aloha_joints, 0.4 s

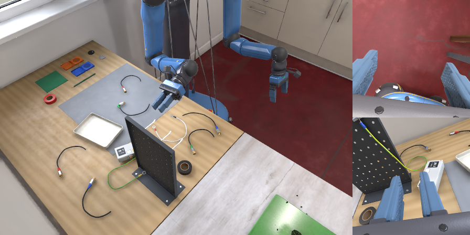R joints -4 -15 133 -69 -83 -110, 394 -402 925, 33 -91 -26, -94 -29 -19, 26. L joints 3 1 110 1 -92 -172, 502 237 729, 31 1 -95, 18 -98 5, 94. Torso joints 563. Base. Camera 1057 -706 1700, -56 33 -76, 53 85 -3
[0.056, 0.014, 1.915, 0.010, -1.610, -3.010, 1.00, -0.066, -0.263, 2.319, -1.205, -1.447, -1.921, 0.28, 0.563, 0.000, 0.000, 0.000]

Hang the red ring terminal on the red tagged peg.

[0.056, 0.015, 1.914, 0.010, -1.610, -3.010, 1.00, 0.106, -0.302, 2.492, -0.727, -1.536, -1.747, 0.28, 0.563, 0.000, 0.000, 0.000]
